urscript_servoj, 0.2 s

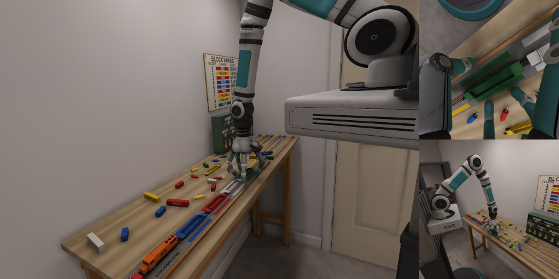R joints -5 44 123 -5 13 -10, 459 33 28, -1 -2 -100, 94 35 -2, 77, tips 0 -46 147, 112 -36 130, 28 38 146, -27 37 146, -110 -36 132. Torso joints 822. Base. Camera -109 619 370, 78 -57 -24, -60 -79 -9
servoj([-0.0942, 0.7701, 2.1468, -0.0862, 0.2343, -0.1813])
rq_move(131)
set_thumb([0.000, -0.046, 0.147])
set_index([0.112, -0.036, 0.130])
set_middle([0.028, 0.038, 0.146])
set_ring([-0.027, 0.037, 0.146])
set_little([-0.110, -0.036, 0.132])
set_torso([0.822])
set_base([0.000, 0.000, 0.0000])

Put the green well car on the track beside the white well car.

rq_move(99)
set_thumb([0.000, -0.056, 0.147])
set_index([0.112, -0.037, 0.129])
set_middle([0.034, 0.046, 0.146])
set_ring([-0.033, 0.045, 0.146])
set_little([-0.114, -0.037, 0.128])
set_base([0.000, 0.000, -0.0004])
